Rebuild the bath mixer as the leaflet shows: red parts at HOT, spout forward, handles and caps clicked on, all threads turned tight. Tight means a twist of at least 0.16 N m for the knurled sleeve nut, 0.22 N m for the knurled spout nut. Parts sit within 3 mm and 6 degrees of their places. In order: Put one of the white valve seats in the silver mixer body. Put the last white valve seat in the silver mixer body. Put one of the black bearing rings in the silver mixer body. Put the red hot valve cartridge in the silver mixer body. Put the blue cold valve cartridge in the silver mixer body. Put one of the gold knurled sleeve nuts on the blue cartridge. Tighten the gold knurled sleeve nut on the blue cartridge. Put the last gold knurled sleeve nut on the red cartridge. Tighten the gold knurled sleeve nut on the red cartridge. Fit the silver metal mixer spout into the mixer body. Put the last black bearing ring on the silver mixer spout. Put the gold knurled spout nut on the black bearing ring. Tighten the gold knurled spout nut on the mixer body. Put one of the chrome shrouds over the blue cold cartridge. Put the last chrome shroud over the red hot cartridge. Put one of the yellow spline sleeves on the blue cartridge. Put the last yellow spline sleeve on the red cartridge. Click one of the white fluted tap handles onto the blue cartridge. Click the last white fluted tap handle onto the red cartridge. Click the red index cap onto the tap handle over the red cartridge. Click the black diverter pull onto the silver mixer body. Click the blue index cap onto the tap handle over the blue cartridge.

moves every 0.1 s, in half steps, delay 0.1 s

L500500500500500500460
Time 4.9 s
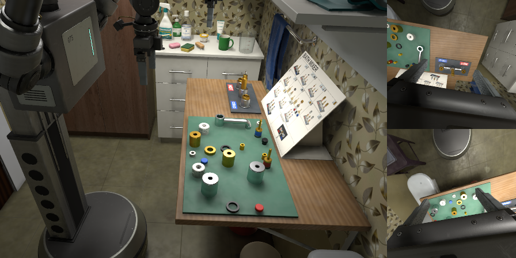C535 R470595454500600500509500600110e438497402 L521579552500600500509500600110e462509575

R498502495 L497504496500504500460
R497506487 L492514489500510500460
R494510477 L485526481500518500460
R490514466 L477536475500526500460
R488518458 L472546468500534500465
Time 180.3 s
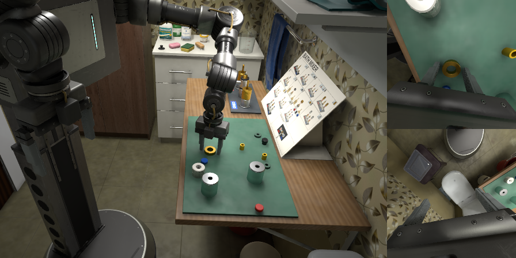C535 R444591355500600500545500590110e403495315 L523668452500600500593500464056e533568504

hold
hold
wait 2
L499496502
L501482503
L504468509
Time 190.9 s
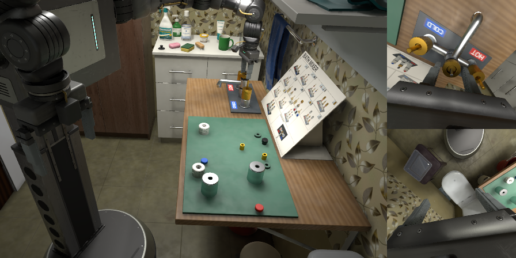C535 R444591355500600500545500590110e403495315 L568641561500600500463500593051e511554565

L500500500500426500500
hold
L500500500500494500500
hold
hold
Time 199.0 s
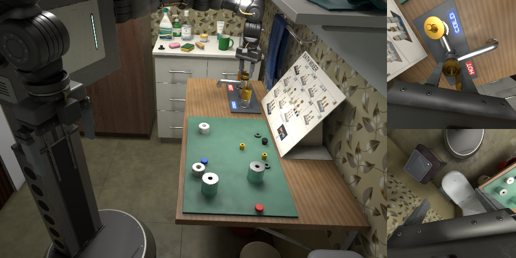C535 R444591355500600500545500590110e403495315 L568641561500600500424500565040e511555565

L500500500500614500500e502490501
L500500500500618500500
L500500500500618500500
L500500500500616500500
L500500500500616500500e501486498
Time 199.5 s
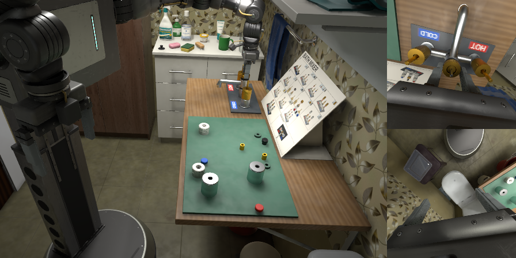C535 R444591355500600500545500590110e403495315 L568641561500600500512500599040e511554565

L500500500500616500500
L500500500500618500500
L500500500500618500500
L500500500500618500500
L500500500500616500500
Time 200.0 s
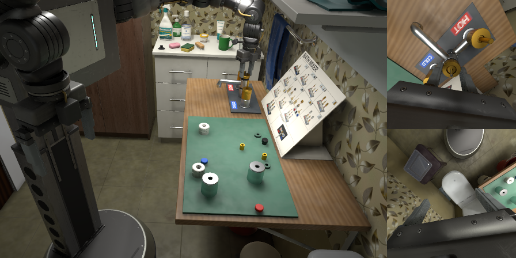C535 R444591355500600500545500590110e403495315 L568641561500600500590500544040e511551564

L500500500500618500500
L500500500500618500500
L500500500500618500500
L500500500500618500500
L500500500500616500500
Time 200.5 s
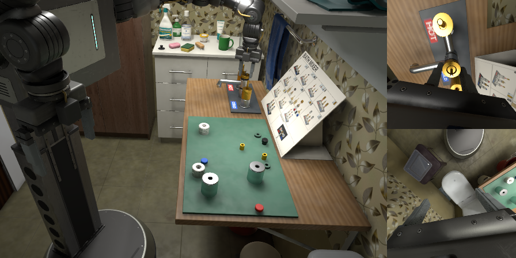C535 R444591355500600500545500590110e403495315 L568641561500600500585500448040e511550564

L500500500500616500500e501504498
L500500500500616500500
L500500500500618500500
L500500500500618500500e501502503
L500500500500618500500
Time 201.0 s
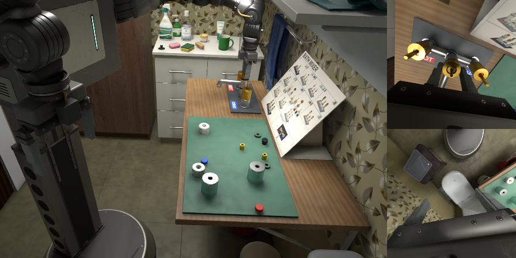C535 R444591355500600500545500590110e403495315 L568641561500600500503500400040e511549564

L500500500500618500500
L500500500500618500500
L500500500500616500500e500506500
L500500500500618500500
L500500500500618500500
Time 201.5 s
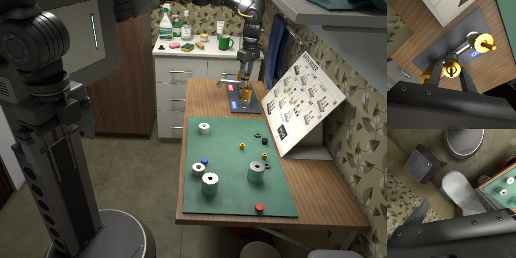C535 R444591355500600500545500590110e403495315 L568641561500600500417500444040e511549564

L500500500500592500511
L500500500500550500500
hold
hold
L500498500498476499500
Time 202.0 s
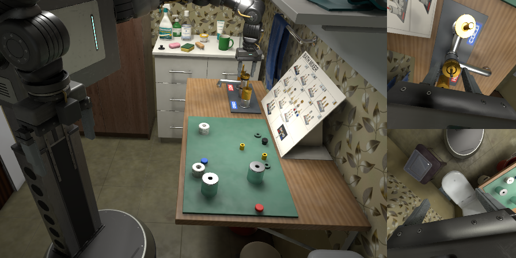C535 R444591355500600500545500590110e403495315 L568641561500600500400500493051e511549564

L500498500500434500500
L500500500500400500500
L500500500500386500500
L500500500500382500500
L498500499500382500500
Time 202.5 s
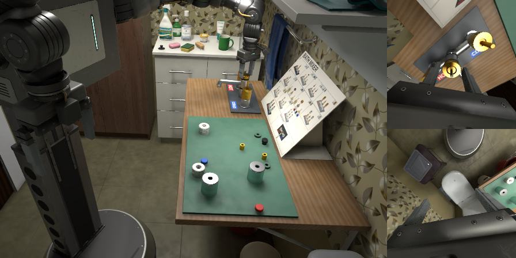C535 R444591355500600500545500590110e403495315 L568641561500600500427500432051e511551564

L498500499500384500500
L497500501500384500500
L500498500500382500500
L500500500500382500500e498502499
L500500500500384500500
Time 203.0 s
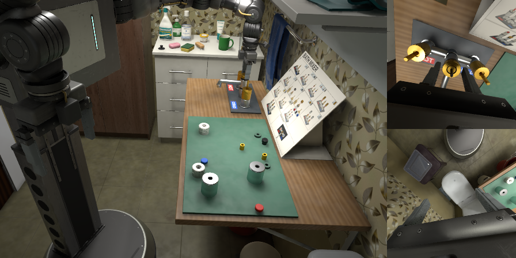C535 R444591355500600500545500590110e403495315 L568641561500600500518500402051e510554565

L501500498500384500500
L500500500500382500500
L500500500500382500500
L499500502500384500500e503496499
Re498502499 L500500500500384500500
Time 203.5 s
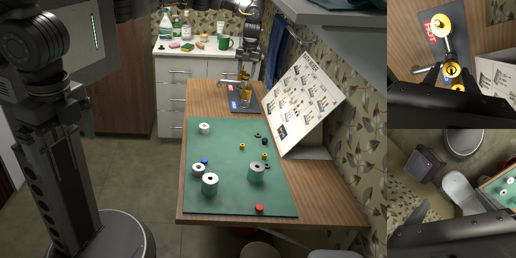C535 R444591355500600500545500590110e403495315 L568641561500600500592500462051e510555565

Re496506500 L501500498499382502500e504494497
L498500499499382502500
L501494498500384500500
L497500501500384500500e499496502
L499500502500382500500
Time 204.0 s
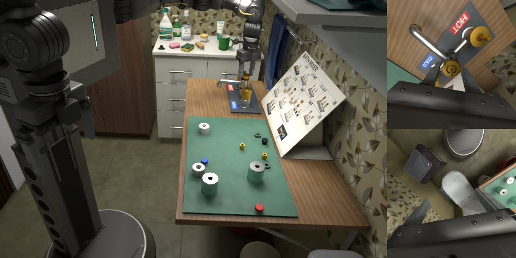C535 R444591355500600500545500590110e403495315 L568641561500600500582500557051e511555565

L500500500500382500500
L498502499500382500500e501500503
L500500500500384500500
L500498500500384500500
L500498500500382500500
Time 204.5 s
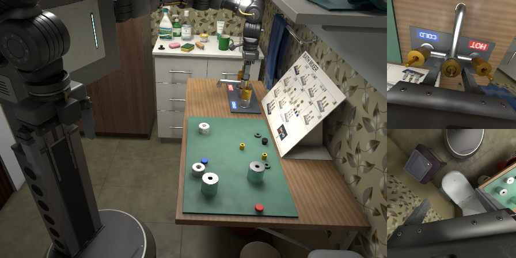C535 R444591355500600500545500590110e404495315 L568641561500600500497500600051e511555565

L499500497500382500500
L500500500500382500500e502502501
L500500500500408500500
L500498500498450499500
hold
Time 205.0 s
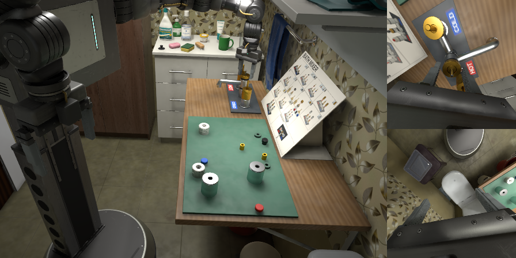C535 R444591355500600500545500590110e403495315 L568641561500600500420500559051e511556565

L498500499500498500500
hold
hold
hold
hold
L500500500500500500481
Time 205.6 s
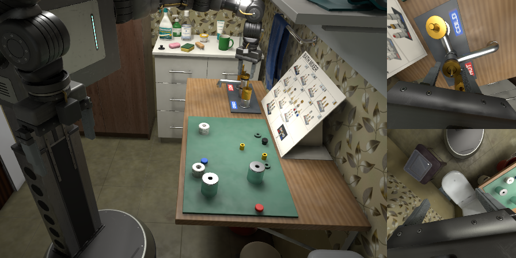C535 R444591355500600500545500590110e403495315 L568641561500600500418500557051e510556565

hold
hold
hold
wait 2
L500498500500524500500
L500500500500566500500
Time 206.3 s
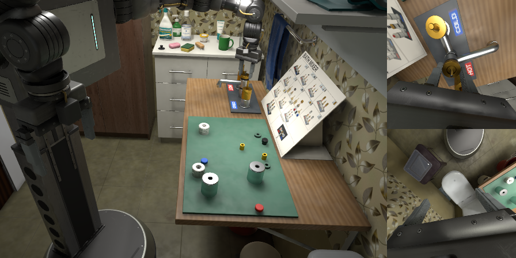C535 R444591355500600500545500590110e403495315 L568641561500600500418500557041e511556565

L500500500500602500500
L500500500500616500500e501482498
L500500500500618500500
L500500500500618500500
L500500500500616500500
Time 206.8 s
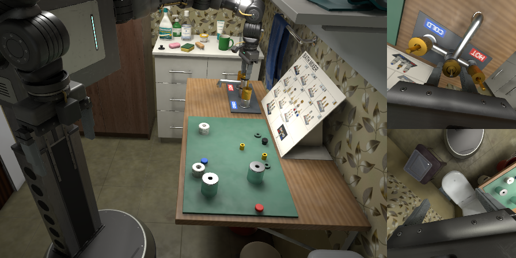C535 R444591355500600500545500590110e403495315 L568641561500600500482500598041e511554565

L500500500500616500500
L500500500500616500500
L500500500500618500500
L500500500500618500500
L500500500500616500500e501488498
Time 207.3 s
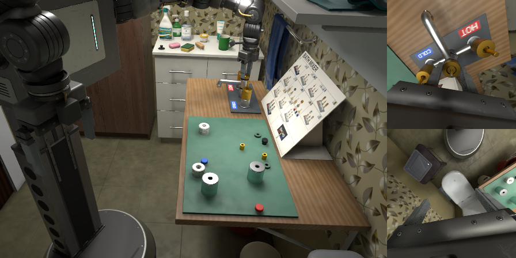C535 R444591355500600500545500590110e403495315 L568641561500600500573500569041e511553564

L500500500500618500500
L500500500500618500500
L500500500500616500500
L500500500500618500500
L500500500500616500500
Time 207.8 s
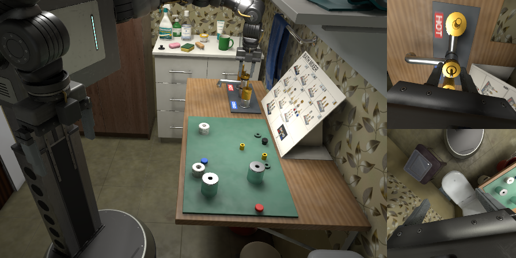C535 R444591355500600500545500590110e403495315 L568641561500600500597500476041e511550564

L500500500500616500500
L500500500500618500500e500504504
L500500500500618500500
L500500500500616500500
L500500500500616500500e500502504
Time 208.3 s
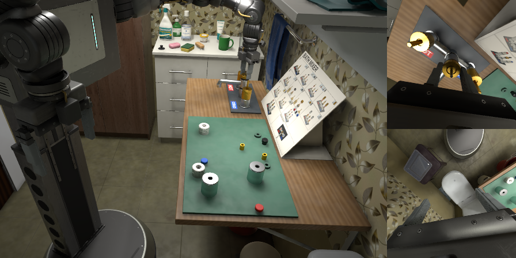C535 R444591355500600500545500590110e404495315 L568642561500600500532500405041e511550564

L500498500500618500500
L500498500500616500500
L500498500500618500500
L500498500500618500500e500504504
L500498500500618500500
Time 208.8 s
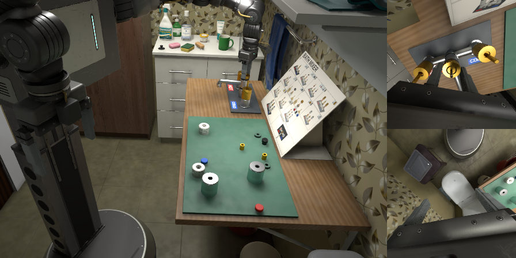C535 R444591355500600500545500590110e403495315 L568642561500600500438500421041e511549564

L500498500500618500500
L500498500500592500510
L500498500500550500500
hold
hold
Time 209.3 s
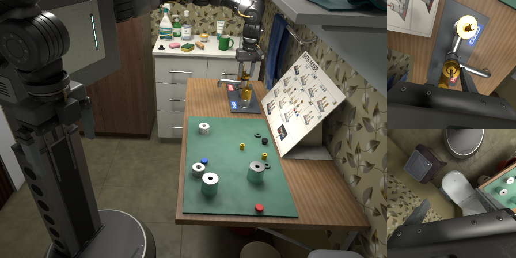C535 R444591355500600500545500590110e403495315 L568642561500600500400500491044e511550564

hold
hold
L500500500500476500500
L500500500500434500500
L500500500500400500500
L498500499500386500500
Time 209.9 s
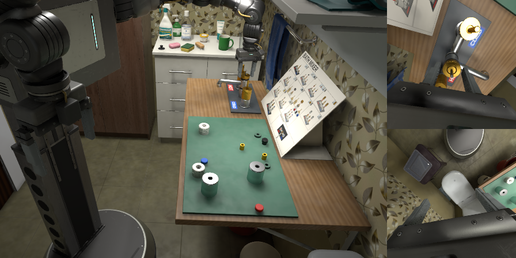C535 R444591355500600500545500590110e403495315 L568641561500600500404500474051e511550564

L500500500500384500500
L499500502500382500500
L499500502500382500500
L498500499500382500500
L500500500500384500500e501504503
